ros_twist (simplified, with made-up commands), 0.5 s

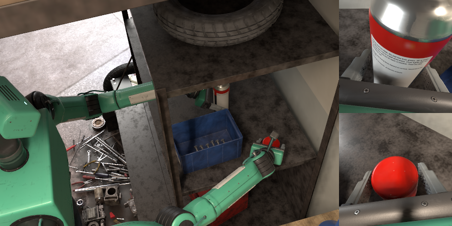R 857 137 26, 50 68 -54, 81 -59 1, 75. L 755 378 51, 83 -33 -44, -37 -93 0, 82. Camera 385 -724 1343, 8 65 -75, 97 -24 -10

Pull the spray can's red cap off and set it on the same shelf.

right_twist: {linear: {x: -0.008, y: -0.010, z: 0.049}, angular: {x: 0.00, y: 0.00, z: 0.00}}
right_gripper: {position: 0.085}
left_twist: {linear: {x: -0.048, y: 0.020, z: 0.028}, angular: {x: 0.00, y: 0.00, z: 0.00}}
left_gripper: {position: 0.095}
